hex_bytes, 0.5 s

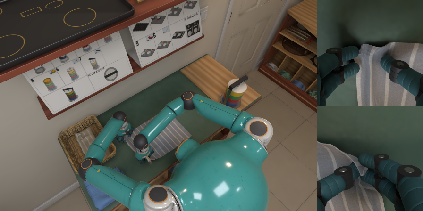R -105 1107 388, 0 100 0, -81 0 -59, 0, tips 0 -16 143, 12 -6 143, -12 -6 144. L -225 1132 535, -1 100 1, 78 0 63, 26, tips 0 21 145, 12 -22 146, -12 -21 146. Base. Camera 1148, -2 83 56, 100 3 0

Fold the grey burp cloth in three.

800800800800800800FFF8008008008008008008008008007FD7FA807800800800FAF8007C480580084D81080084480D800800800
